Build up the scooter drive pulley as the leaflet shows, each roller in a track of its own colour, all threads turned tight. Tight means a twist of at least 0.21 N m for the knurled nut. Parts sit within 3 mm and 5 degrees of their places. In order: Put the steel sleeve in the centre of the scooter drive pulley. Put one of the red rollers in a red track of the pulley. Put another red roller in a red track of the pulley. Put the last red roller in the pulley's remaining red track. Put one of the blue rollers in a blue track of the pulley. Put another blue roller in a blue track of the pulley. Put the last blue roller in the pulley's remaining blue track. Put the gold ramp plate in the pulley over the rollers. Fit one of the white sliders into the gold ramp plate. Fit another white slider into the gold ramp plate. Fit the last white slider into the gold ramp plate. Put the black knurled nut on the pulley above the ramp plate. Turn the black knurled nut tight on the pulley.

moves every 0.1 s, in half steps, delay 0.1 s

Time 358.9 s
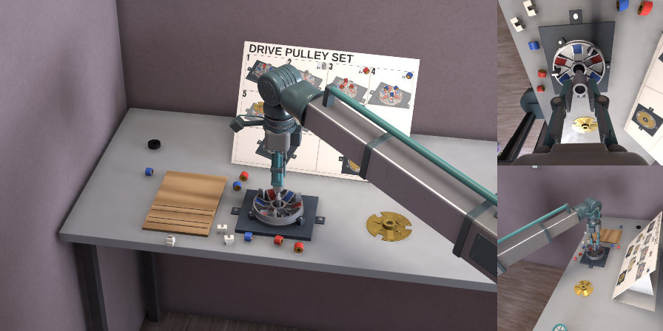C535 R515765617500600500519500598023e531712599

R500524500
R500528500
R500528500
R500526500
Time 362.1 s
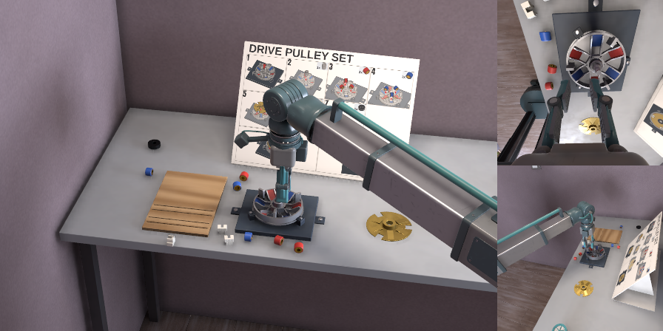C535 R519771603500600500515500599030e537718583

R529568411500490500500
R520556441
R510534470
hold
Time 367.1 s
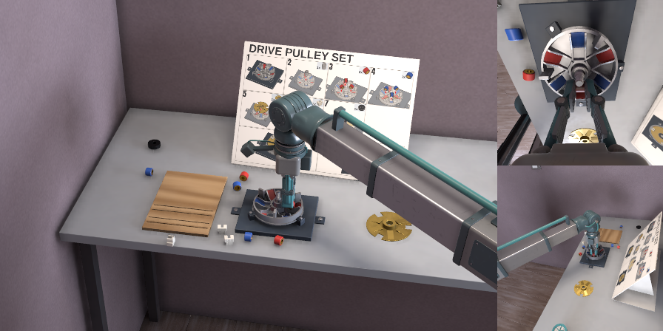C535 R520780616500600500517500599014e537725597

hold
hold
R500500500500502500510
R500500500500502500505
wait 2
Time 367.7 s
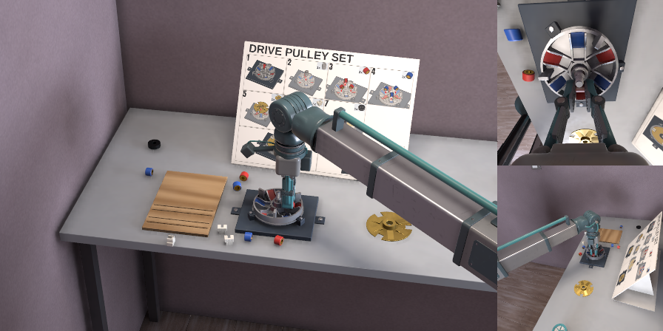C535 R520780616500600500517500598020e537725597

hold
hold
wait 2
R500486500
R500470500
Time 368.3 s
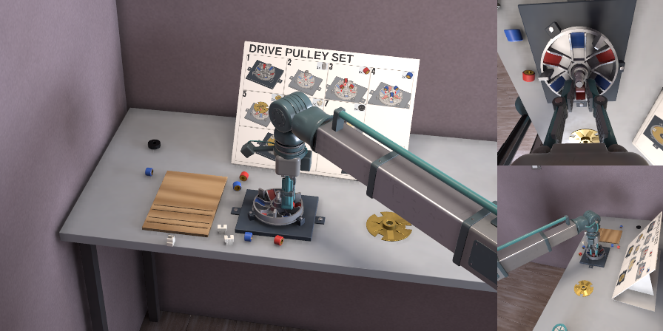C535 R520780616500600500517500598019e537725597

R502454500
R499446504500500500511
R487450520500504500500
R470460543500508500500
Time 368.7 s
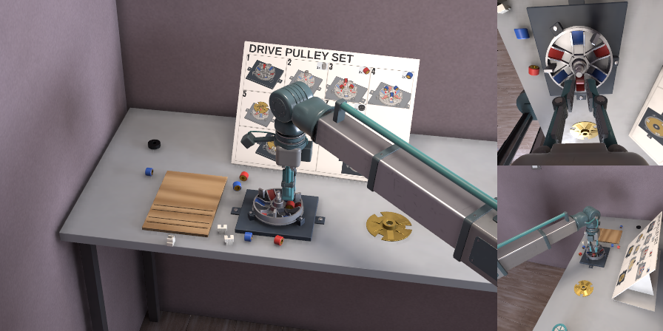C535 R520772617500600500518500598021e536718598

R450488574500514500500
R433514599500518500500
R424536614500520500500
R420546617500522500500
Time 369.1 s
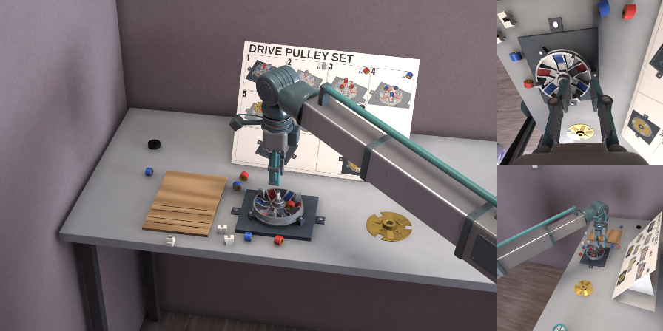C535 R510772631500600500527500596030e527717612

R425548610500520500500
R433544599500518500500
R449536578500514500500
R465530554500510502500
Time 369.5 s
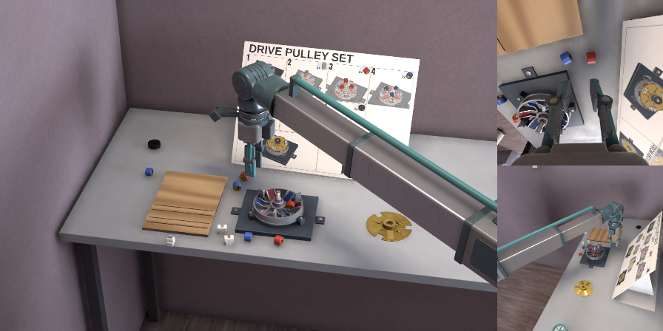C535 R499780648500600499537500593030e515724629

R482518529
hold
R499502504502502500500
hold
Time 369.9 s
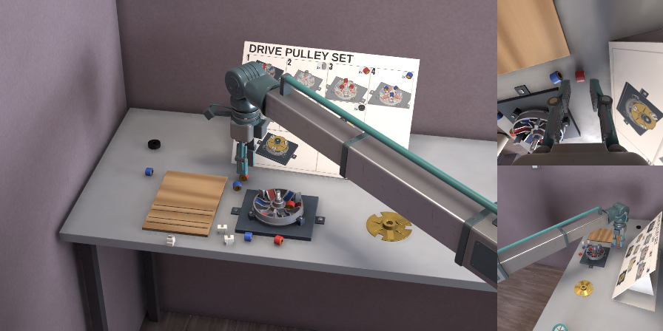C535 R496782652500600500539500592030e513726633

hold
hold
hold
R500510500500488500500
R500518500500478500500
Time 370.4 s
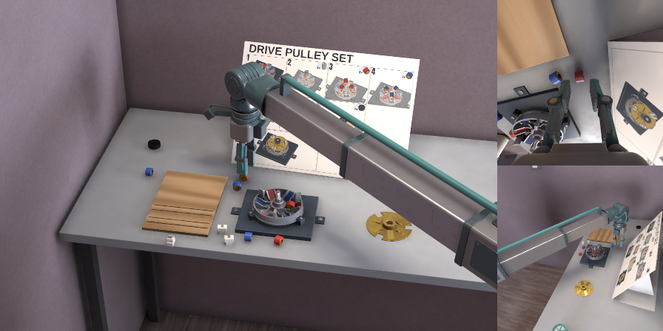C535 R496782652500600500539500592030e512726632

R502526500500478500500
R502524500500486500500
R502518500
hold
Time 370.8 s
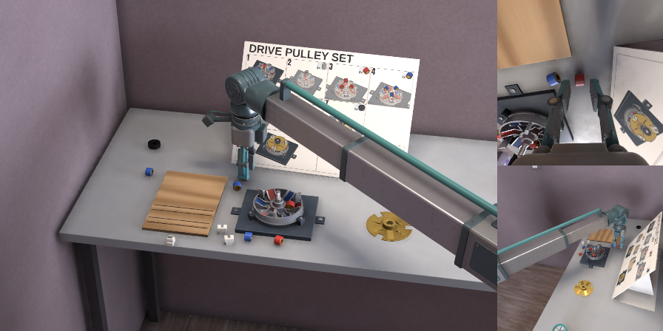C535 R497786652500600500529500596030e513730632

hold
R500500500500500500470
hold
hold
hold
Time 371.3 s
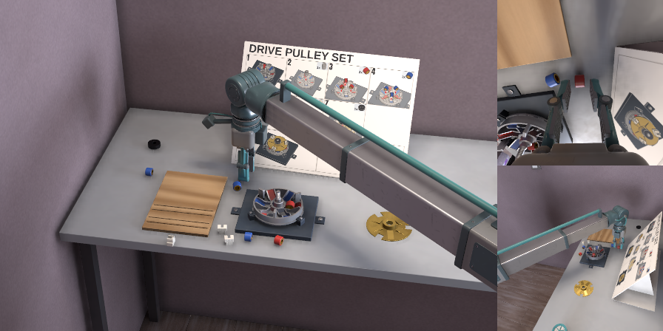C535 R497786652500600500529500596027e513730632

hold
hold
hold
hold
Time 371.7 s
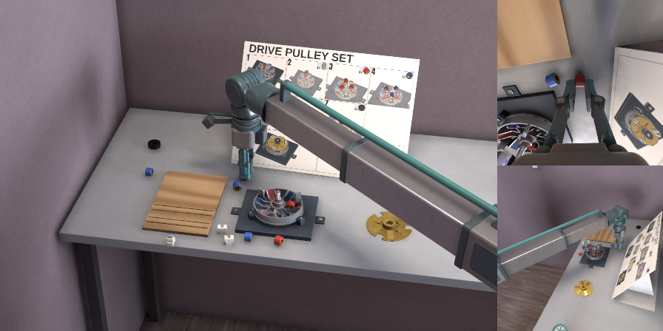C535 R497786652500600500529500596014e513730632

R500484500
R499466496500498500500
R505446481500484500500
R513440462500468500500
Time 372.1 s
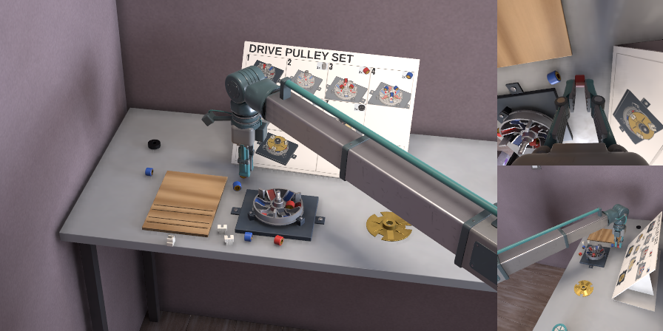C535 R497782651500600500527500596014e513726632

R523444436500446500500
R532454416500428500500
R536464402500416500500
R538470398500412500500
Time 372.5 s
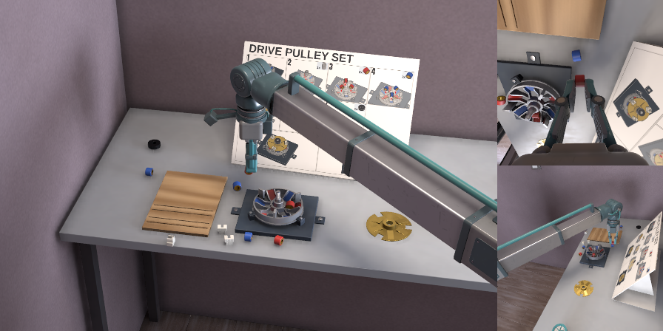C535 R501774639500600500491500600014e518719620

R538474398500412500500
R538480399500414498500
R535490406498418498500
R530498415498426500500
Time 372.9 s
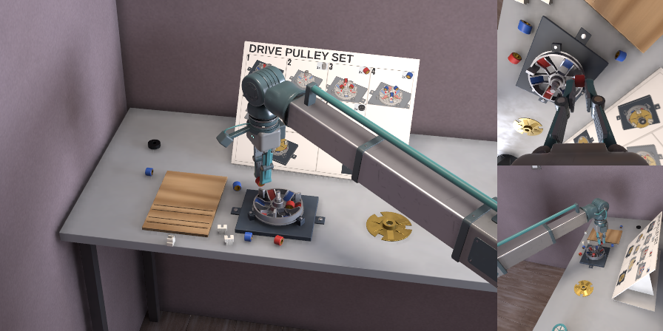C535 R508770622500600500445500583014e525716604

R523510434498442500500
R518520455500460500500
R509518477500478500500
hold
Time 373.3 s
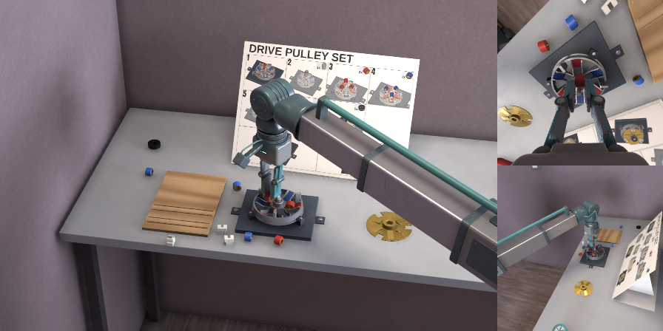C535 R511772613500600500424500565014e528718595

hold
hold
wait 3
R502510500
R502520500
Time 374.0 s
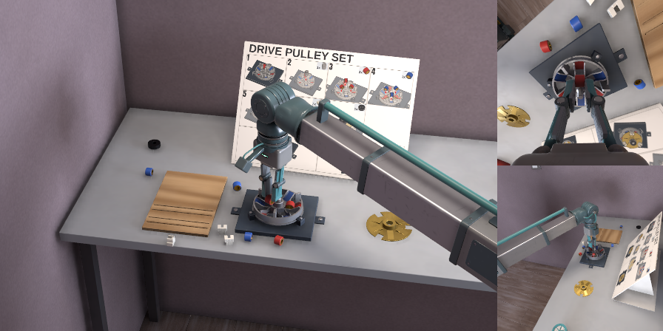C535 R511773613500600500423500564014e528718595

R502530500
R500534500
R500532500
R500526500
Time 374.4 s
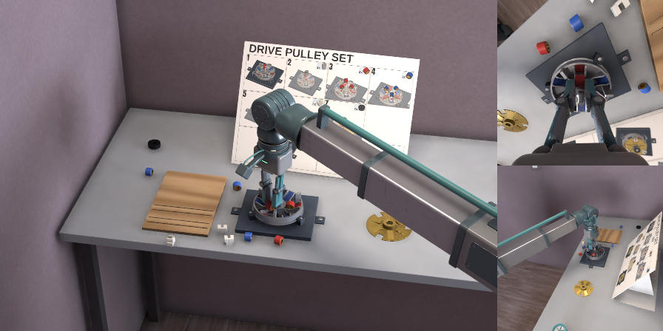C535 R511778613500600500423500564014e529723595

R500518500
hold
hold
hold
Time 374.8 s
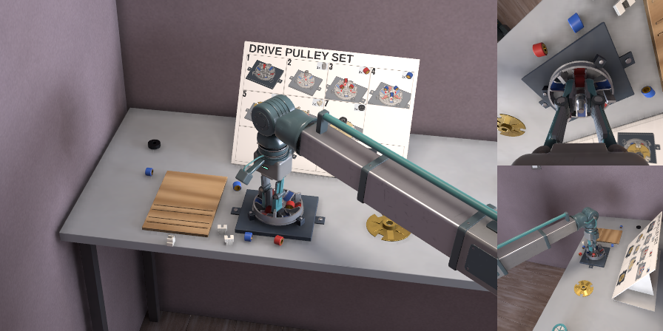C535 R511780613500600500423500564014e529725595

hold
R500500500500500500510
R500500500500500500505
hold
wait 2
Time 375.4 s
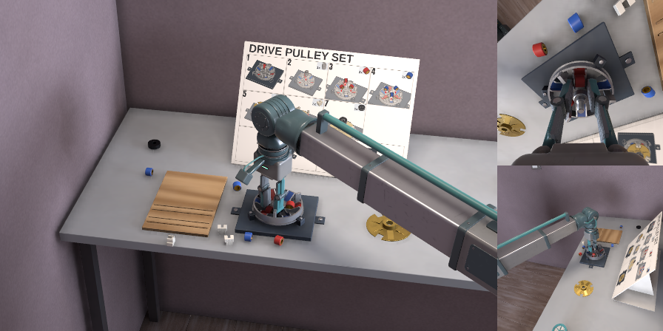C535 R511780613500600500423500564021e529725595

hold
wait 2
R500484500
R500466500500500500511
R500448500
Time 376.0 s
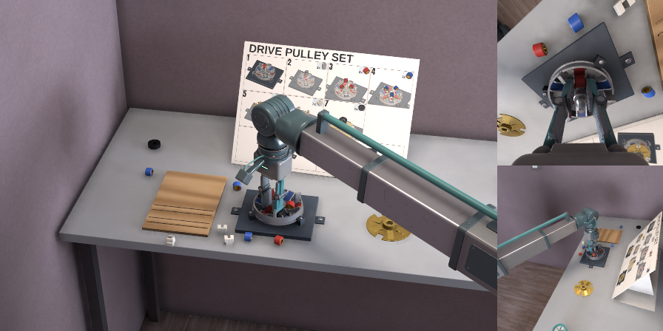C535 R511779613500600500423500564019e529723595

R501444494500498500500
R505456463500490500500
R510480430500482500500
R514520403500476500500
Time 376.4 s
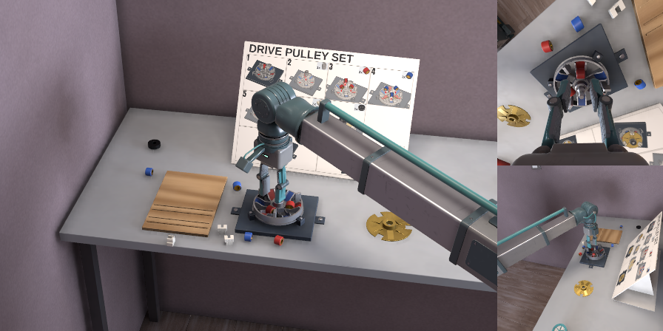C535 R512771610500600500421500562030e529717590

R516552399500474500500
R513566419500478500500
R508560444500484500500
R504536471
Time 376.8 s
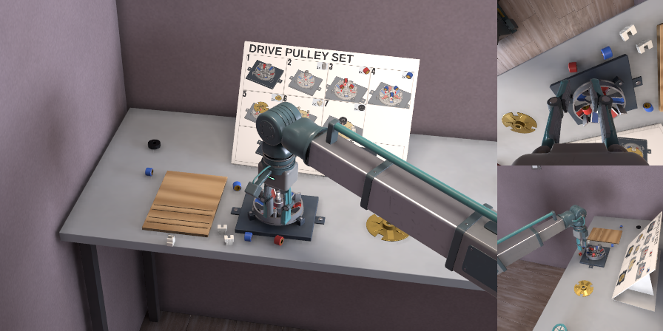C535 R514779595500600500414500551030e533725577

R502518488
hold
hold
hold
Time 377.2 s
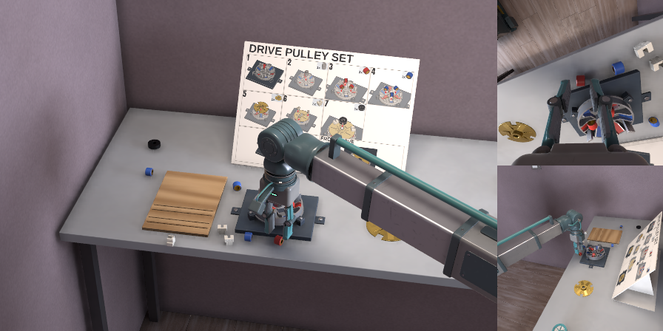C535 R514782592500600500413500549030e533726575

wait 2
R500510500
R498518500
R498526500500498500500
R498524500
R500516500
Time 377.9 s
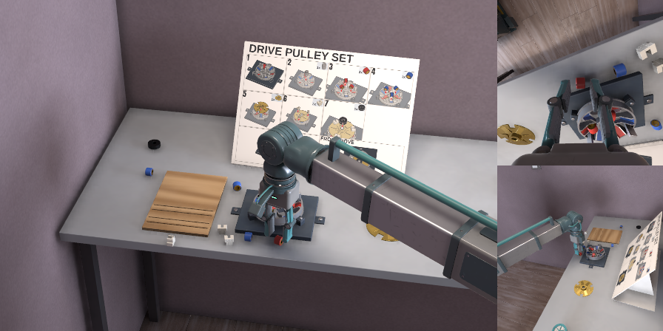C535 R514785592500600500412500548030e533729575

hold
R500504500
R500502500500500500470
hold
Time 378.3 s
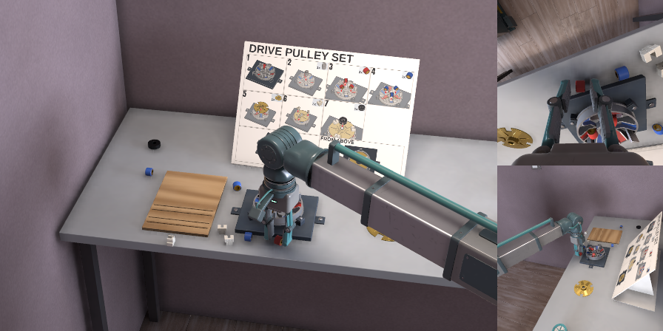C535 R514786592500600500412500548030e533730575

hold
hold
hold
hold
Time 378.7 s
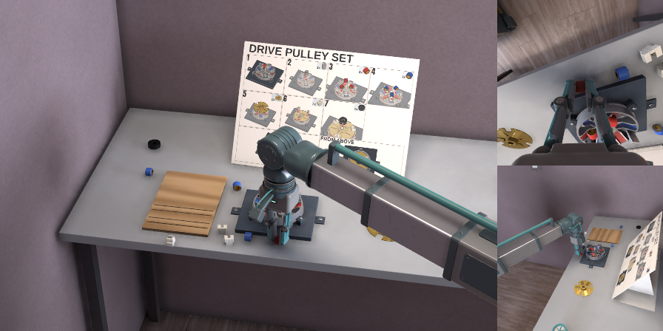C535 R514787592500600500412500548014e533730575

hold
hold
R500486500
R500472500
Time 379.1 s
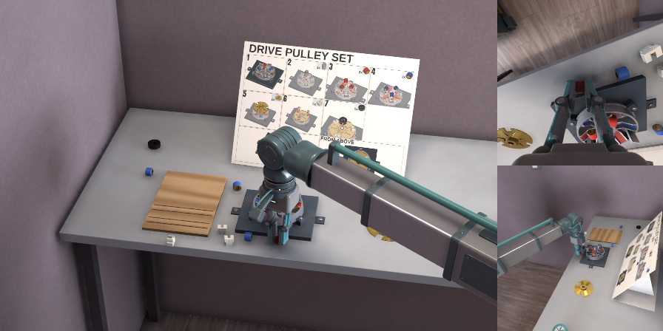C535 R514786592500600500412500548014e533730575

R499452504500496500500
R498440514500488500500
R498428545500464500500
R499424575500442500500
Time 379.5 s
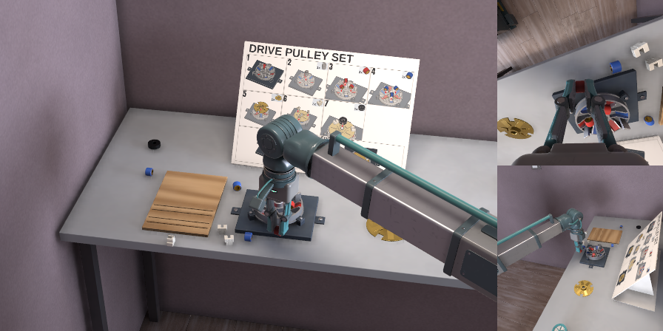C535 R514777594500600500409500542014e532722577

R497430602500420500500
R496448614500410500500
R494474612500410500500
R497500604500416500500
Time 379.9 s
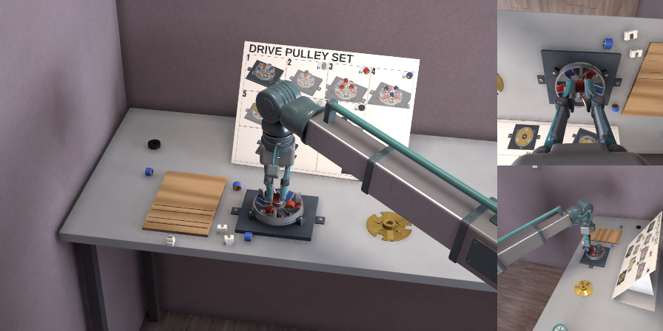C535 R513768612500600500400500495014e531714594

R497524577500438500500
R499538549502460500500
R499532522502480500500
hold
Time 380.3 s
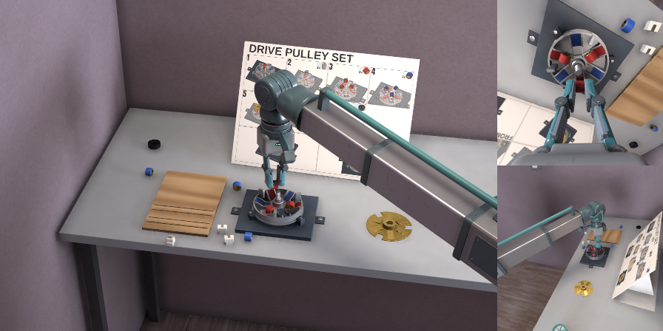C535 R513772622500600500406500467014e529718604

hold
R500502500
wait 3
R500508500
R500518500
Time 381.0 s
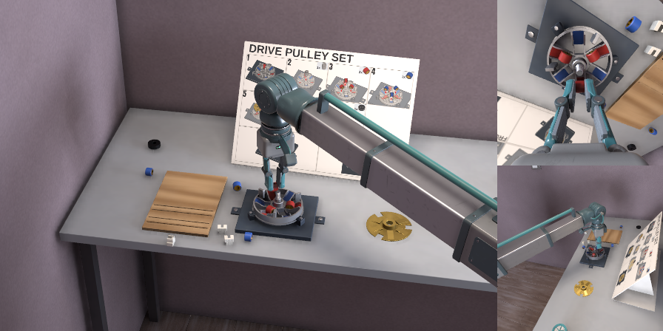C535 R513773622500600500406500466014e529719604

R500528500
R500532500
R500530500
R500526500
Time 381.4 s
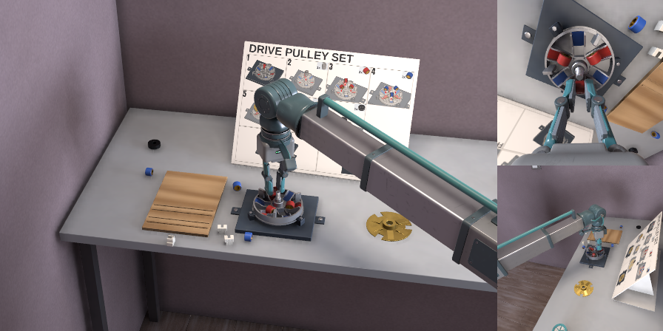C535 R513777622500600500406500466014e529723604

R500518500
R500510500
hold
hold
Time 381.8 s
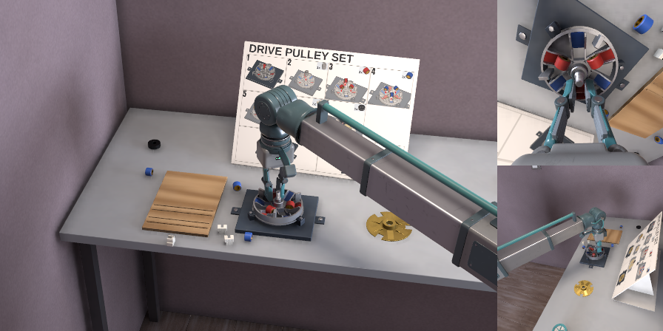C535 R513780622500600500406500466014e529725604

hold
R500500500500500500510
R500500500500500500505
hold
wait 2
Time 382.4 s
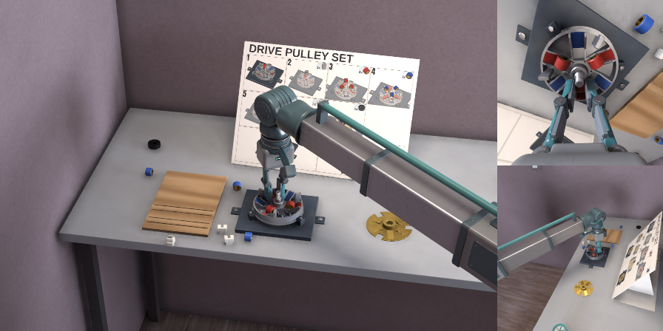C535 R513780622500600500406500466019e529725604

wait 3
R500486500
R500470500
R500454500
R497446496500502500511
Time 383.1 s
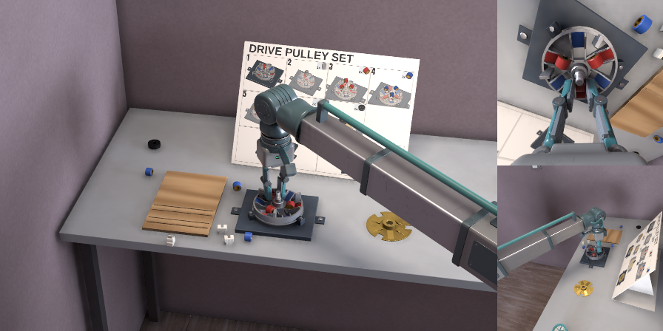C535 R513778622500600500406500466019e529722604

R487450480500514500500
R473460455500528500500
R455492424500548500500
R443522403500560500500
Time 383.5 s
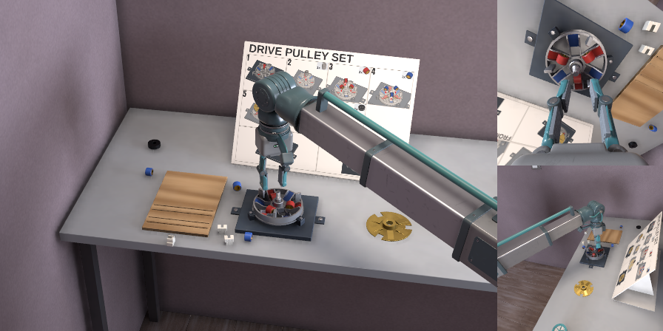C535 R510770618500600500403500475030e526716598

R441548397500564500500
R446558407500560500500
R459556429500546500500
R473546455498530500500
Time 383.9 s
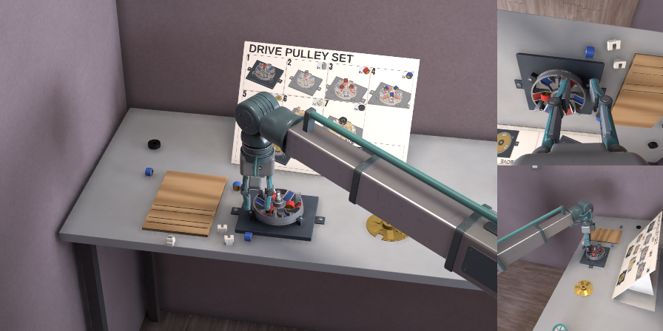C535 R501777602500600500400500510030e519723584

R487530478498516500500
hold
hold
hold
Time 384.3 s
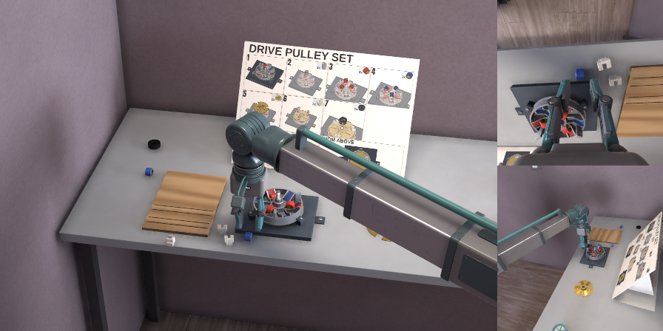C535 R499782598500600500402500520030e517726582

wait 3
R498508498500498500493
R498518498500496500500
R498524498
R500524500
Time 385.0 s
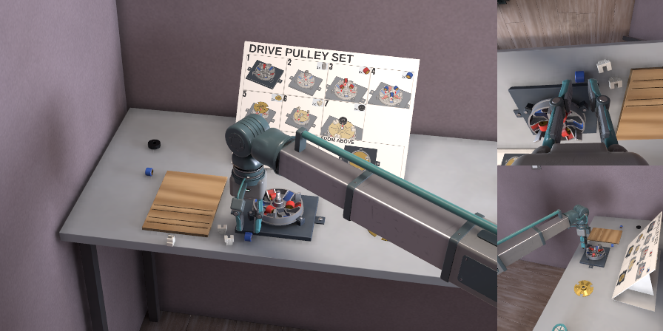C535 R498784598500600499402500518023e517728582

R500516500
hold
hold
R500500500500500500477
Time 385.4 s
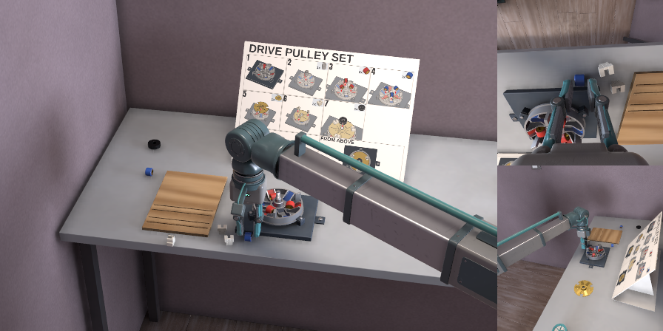C535 R498786598500600499402500518023e517730582

hold
hold
hold
hold
